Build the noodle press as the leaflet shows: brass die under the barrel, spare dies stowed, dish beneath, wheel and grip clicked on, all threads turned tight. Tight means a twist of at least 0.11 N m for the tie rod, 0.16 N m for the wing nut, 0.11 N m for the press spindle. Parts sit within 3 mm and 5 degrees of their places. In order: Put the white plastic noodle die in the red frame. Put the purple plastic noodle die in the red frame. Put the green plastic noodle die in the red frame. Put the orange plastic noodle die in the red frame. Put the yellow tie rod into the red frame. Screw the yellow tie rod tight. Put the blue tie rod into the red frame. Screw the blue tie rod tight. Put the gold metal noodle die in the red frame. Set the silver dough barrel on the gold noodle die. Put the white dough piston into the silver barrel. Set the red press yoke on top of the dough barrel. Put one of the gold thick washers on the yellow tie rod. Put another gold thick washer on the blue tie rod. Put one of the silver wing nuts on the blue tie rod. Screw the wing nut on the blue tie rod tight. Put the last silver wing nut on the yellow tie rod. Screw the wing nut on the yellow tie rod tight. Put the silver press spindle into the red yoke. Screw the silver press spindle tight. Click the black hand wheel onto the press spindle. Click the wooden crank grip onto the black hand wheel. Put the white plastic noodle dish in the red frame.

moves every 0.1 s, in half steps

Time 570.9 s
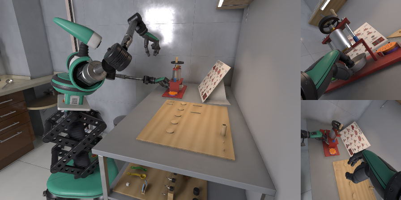C520 R503523526505600502589495546027t514526624i524568625m507568625r490540566l478539560e465519441 L541601612573566482435575512000t516462624i525448625m507446625r490457556l478458551e408577631

hold
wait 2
L497500500
hold
hold
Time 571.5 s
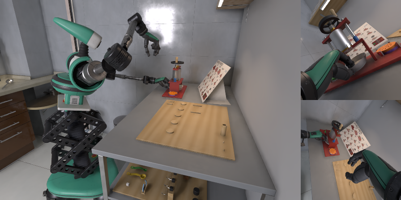C520 R503523526505600502589495546027t514526624i524568625m507568625r490540566l478539560e465519441 L541601612573566482435575512000t516462624i525448625m507446625r490457556l478458551e408577631

hold
Lt501492497i499504499m499504498
Lt500501500i500501500m500501500
Li500499500m500499500
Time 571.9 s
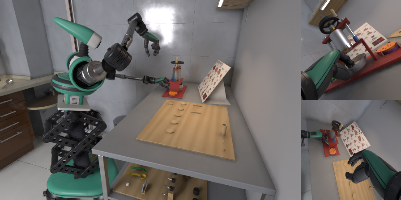C520 R503523525505600502589495546027t514526624i524568625m507568625r490540566l478539560e465519441 L541601612573566482435575512003t515464624i525447626m507445625r490457556l478458551e408577631

Lt500501500i500498500m500498500
Lt500502500m500498500
Lt500503500i500497500m500498500
Lt500509500i500489499m500491499r500502503l501502502
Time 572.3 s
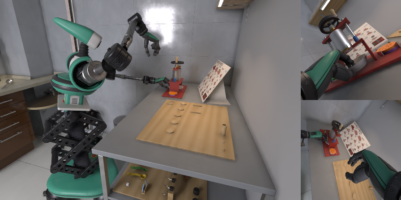C520 R503523526505600502589495546027t514526624i524568625m507568625r490540566l478539560e465519441 L541602612573566482435575512009t515466624i525444626m507442625r490457556l478458551e408577631

Lt500513501i500485500m500486500r500503504l500501502
Lt500513500i499485500m500486500r500502506l500501504
Lt500513501m499487501l500501503
Lt499515501m499486501r500501503l501502504
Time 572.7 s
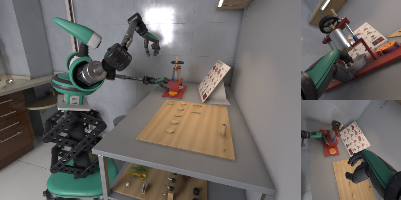C520 R503523526505600502589495546027t514526624i524568625m507568625r490540566l478539560e465519441 L541602612573566482435575512022t515469622i524427626m507436624r490460563l478460555e407578631

Lt499518502m499485501r500500502l501501503
Lt499520502m499484501r500500502l501501503
Lt499523503m499482502r500500502
Lt499526503m499481502r500500502l500500502
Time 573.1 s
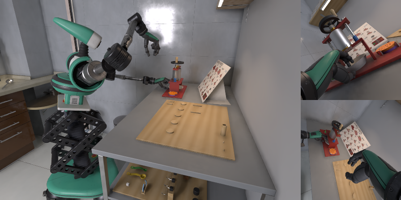C520 R502523526505600502589495546027t514526624i524568625m507568625r490540566l478539560e465519441 L540602612573565482435576511024t515469622i524427626m506434625r490460565l479461559e407578631

Lt499528503m499480501
Lt499530502m500479500
Lt499530501m500479500
Lt498528500m501481500
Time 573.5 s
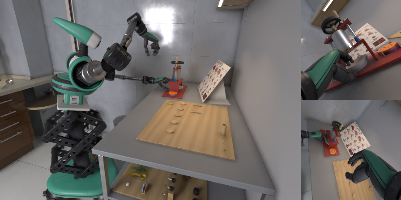C520 R502522526505600502588495546027t514526624i524568625m507568625r490540566l478539560e465519441 L540601613574565482436576510031t517474623i524427626m506430624r490460566l478461560e407579631

Lt498529501m501480501
Lt498520502m501486502
Lt498510501i499502499m500495501
L507504495t499500500i499504499m501500500r500499498l501500498
Lt499497499i499504499m500501499r500500497
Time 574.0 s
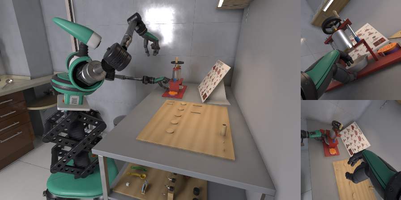C520 R502523526505600502589495546027t514526624i524568625m507568625r490540566l478539560e465519441 L540601613574564482436576510029t517474623i523430625m506431624r490460565l479461559e406579632

L504504495t499499500i500502500m500499500r500500497l501500497
L501500496i500499501r500500497
L497498497t499503501m500496501r500500497l500500498
L494496498t499504501i500498500r500499498l500499498
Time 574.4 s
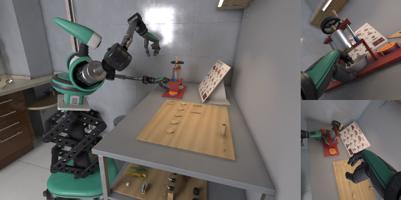C520 R503523525505600502589495546027t514526624i524568625m507568625r490540566l478539560e465519441 L540601613574565482436576511028t516473623i523429625m506431624r490460561l479461556e406578632

L492494501l500499499
L487492503t500504501m501498501r500499501
L479490506l500500501
L471486510t500504500i501498500m500498500r500501505l500501504
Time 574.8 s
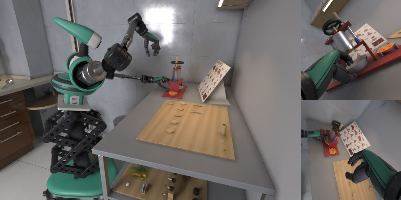C520 R503523525505600502589495546027t514526624i524568625m507568625r490540566l478539560e465519441 L536599614573566482435575512034t515477624i523428625m506428625r490459562l479460556e404577635

L464480512500500503500
L460474513502500504500m500499500r500500502
L457466511502502510500r500500501
L454456511506502518500
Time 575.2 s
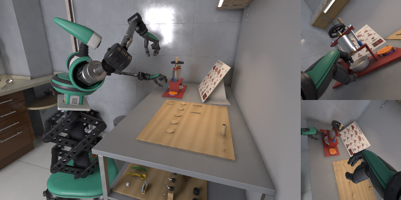C520 R503523526505600502589495546027t514526624i524568625m507568625r490540566l478539560e465519441 L528594616570569483432572513038t515480624i524426625m506427625r490460566l479461559e397570643

L452448514508502525500
L449446514509500526500
L452452517508500525500
L459458515506500524500
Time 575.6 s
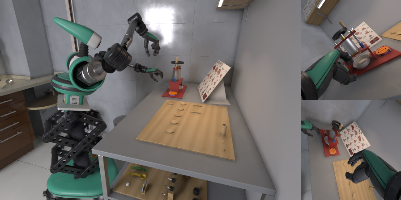C520 R502523525505600502589495546027t514526624i524568625m507568625r490540566l478539560e465519441 L517584619557581487421559517038t515480624i524426625m506427625r490460566l479461559e392541649

L471470512506500518500
L488484505
hold
L501500498
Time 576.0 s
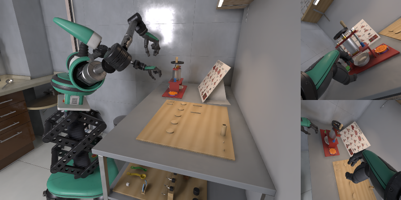C520 R503523526505600502589495546027t514526624i524568625m507568625r490540566l478539560e465519441 L515582621553584489418554518038t515480624i524426625m506427625r490460566l479461559e391528647

hold
hold
hold
L500498497
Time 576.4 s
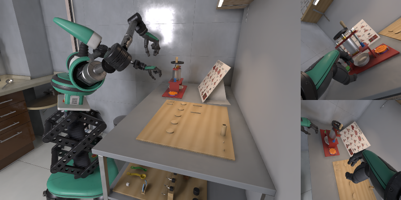C520 R502523525505600502589495546027t514526624i524568625m507568625r490540566l478539560e465519441 L515581620552584489418554518038t515480624i524426625m506427625r490460566l479461559e391527647

hold
hold
hold
hold
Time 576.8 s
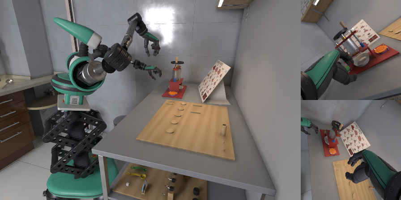C520 R503523526505600502589495546027t514526624i524568625m507568625r490540566l478539560e465519441 L515581620552584489418554518038t515480624i524426625m506427625r490460566l479461559e391527646

hold
hold
hold
hold
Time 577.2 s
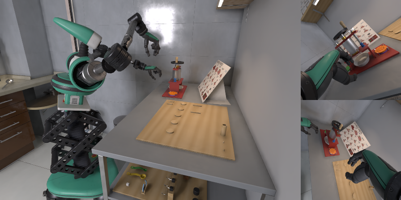C520 R503523526505600502589495546027t514526624i524568625m507568625r490540566l478539560e465519441 L515581620552584489418554518038t515480624i524426625m506427625r490460566l479461559e391527646

done
